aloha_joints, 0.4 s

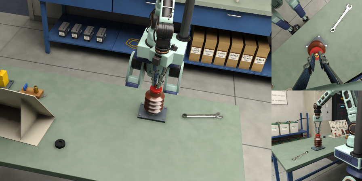R joints -14 14 -5 108 1 57 -151, 462 78 200, 1 0 -100, 34 94 1, 16. Torso joints 371. Base. Camera 1736 218 1205, -75 -14 -64, -25 97 8
[-0.251, 0.246, -0.083, 1.886, 0.021, 0.996, -2.631, 0.11, 0.371, 0.000, 0.000, 0.000]

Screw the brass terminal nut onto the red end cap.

[-0.255, 0.246, -0.088, 1.885, 0.021, 0.996, -2.597, 0.05, 0.371, 0.000, 0.000, 0.000]
